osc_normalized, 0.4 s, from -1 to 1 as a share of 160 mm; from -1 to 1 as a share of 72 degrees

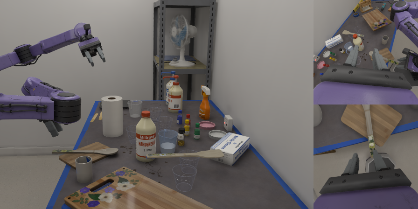R 367 -67 905, 31 -20 -93, -54 -84 0, 43. L 573 -57 1196, -1 -85 -53, -93 21 -31, 43. Camera 97 -1255 1391, 53 79 -30, 84 -55 1

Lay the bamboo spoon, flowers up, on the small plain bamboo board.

[0.027, 0.049, 0.114, 0.000, 0.000, 0.000, 0.08, 0.000, 0.000, 0.000, 0.000, 0.000, 0.000, 0.10]
